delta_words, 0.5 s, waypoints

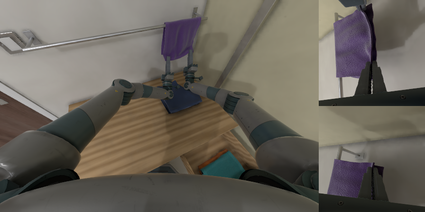R 230 415 786, 3 -53 85, -23 82 52, 3. L 62 425 712, 3 -53 85, -23 82 52, 5. Base. Head 0 54. Camera 1481, 0 82 58, 100 0 0

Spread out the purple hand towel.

R up 4 near 10 tipnear 2 tipright 1 close 3 L left 1 up 6 near 10 tipnear 2 tipright 1 close 5 B500500500 E500500
